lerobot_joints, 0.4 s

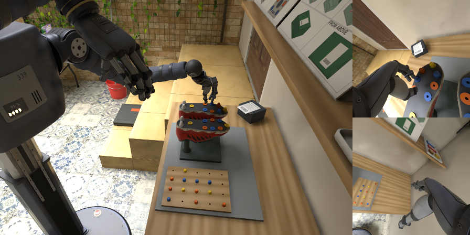R joints 120 10 -77 100 -95 102 -91, 438 54 613, 0 0 -100, 100 0 0, 96, tips 15 -12 123, 21 106 124, 4 106 125, -13 107 122, -28 104 102. L joints 3 46 18 91 14 -85 54, 444 638 233, 0 0 -100, -36 -93 0, 22, tips 15 -28 125, 24 -65 125, 6 -65 125, -10 -40 64, -21 -39 57. Torso joints 874. Base. Camera 718 -269 843, -35 71 -61, 89 45 0
{"right_j1.pos": 119.9, "right_j2.pos": 10.1, "right_j3.pos": -77.5, "right_j4.pos": 100.5, "right_j5.pos": -94.9, "right_j6.pos": 102.3, "right_j7.pos": -90.9, "right_grip.pos": 100, "right_thumb_x.pos": 14.9, "right_thumb_y.pos": -12.0, "right_thumb_z.pos": 123.1, "right_index_x.pos": 21.1, "right_index_y.pos": 105.6, "right_index_z.pos": 124.2, "right_middle_x.pos": 3.9, "right_middle_y.pos": 106.3, "right_middle_z.pos": 125.3, "right_ring_x.pos": -12.6, "right_ring_y.pos": 106.7, "right_ring_z.pos": 121.6, "right_little_x.pos": -28.2, "right_little_y.pos": 104.4, "right_little_z.pos": 102.2, "left_j1.pos": 3.0, "left_j2.pos": 46.5, "left_j3.pos": 18.1, "left_j4.pos": 90.9, "left_j5.pos": 14.1, "left_j6.pos": -84.8, "left_j7.pos": 53.7, "left_grip.pos": 23, "left_thumb_x.pos": 14.6, "left_thumb_y.pos": -28.1, "left_thumb_z.pos": 124.6, "left_index_x.pos": 24.0, "left_index_y.pos": -65.3, "left_index_z.pos": 125.2, "left_middle_x.pos": 6.0, "left_middle_y.pos": -65.0, "left_middle_z.pos": 125.4, "left_ring_x.pos": -9.9, "left_ring_y.pos": -40.2, "left_ring_z.pos": 64.1, "left_little_x.pos": -21.5, "left_little_y.pos": -39.1, "left_little_z.pos": 57.3, "t1.pos": 874.2, "forward.pos": 0.0, "left.pos": 0.0, "turn_left.pos": 0.0}

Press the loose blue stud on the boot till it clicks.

{"right_j1.pos": 119.8, "right_j2.pos": 9.4, "right_j3.pos": -77.8, "right_j4.pos": 99.5, "right_j5.pos": -95.2, "right_j6.pos": 102.1, "right_j7.pos": -91.3, "right_grip.pos": 100, "right_thumb_x.pos": 14.9, "right_thumb_y.pos": -12.0, "right_thumb_z.pos": 123.1, "right_index_x.pos": 21.1, "right_index_y.pos": 105.6, "right_index_z.pos": 124.3, "right_middle_x.pos": 3.9, "right_middle_y.pos": 106.3, "right_middle_z.pos": 125.3, "right_ring_x.pos": -12.6, "right_ring_y.pos": 106.7, "right_ring_z.pos": 121.6, "right_little_x.pos": -28.2, "right_little_y.pos": 104.3, "right_little_z.pos": 102.2, "left_j1.pos": 2.9, "left_j2.pos": 44.9, "left_j3.pos": 16.6, "left_j4.pos": 88.1, "left_j5.pos": 12.5, "left_j6.pos": -81.4, "left_j7.pos": 54.2, "left_grip.pos": 22, "left_thumb_x.pos": 14.6, "left_thumb_y.pos": -29.0, "left_thumb_z.pos": 124.6, "left_index_x.pos": 23.3, "left_index_y.pos": -64.9, "left_index_z.pos": 125.3, "left_middle_x.pos": 5.9, "left_middle_y.pos": -65.1, "left_middle_z.pos": 125.4, "left_ring_x.pos": -9.9, "left_ring_y.pos": -40.1, "left_ring_z.pos": 65.2, "left_little_x.pos": -21.1, "left_little_y.pos": -39.3, "left_little_z.pos": 58.6, "t1.pos": 874.0, "forward.pos": -0.1, "left.pos": 0.1, "turn_left.pos": 0.0}
